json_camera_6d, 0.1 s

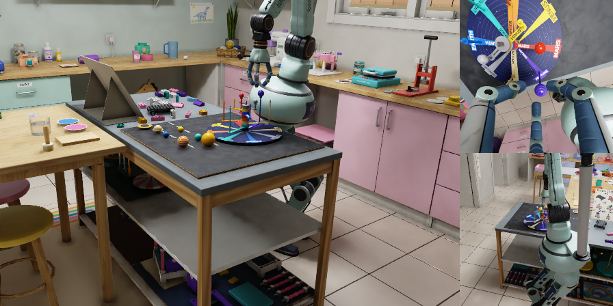R 121 -304 1921, -5 94 33, 22 -31 93, 40, tips 0 -28 146, 24 14 147, -25 14 147. Base. Camera 1331, 2 -94 -34
{"arm": {"position": [0.121, -0.304, 1.921], "rotation": [-0.974, -0.117, 0.193, 0.220, -0.308, 0.926], "gripper": 0.040, "thumb": [0.000, -0.028, 0.146], "index": [0.024, 0.014, 0.147], "middle": [-0.025, 0.014, 0.147]}, "base": [0.000, 0.000, 0.000]}

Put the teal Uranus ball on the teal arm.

{"arm": {"position": [0.082, -0.297, 1.889], "rotation": [-0.976, -0.111, 0.185, 0.211, -0.314, 0.926], "gripper": 0.040, "thumb": [0.000, -0.028, 0.146], "index": [0.024, 0.014, 0.147], "middle": [-0.024, 0.014, 0.147]}, "base": [0.000, 0.000, 0.000]}
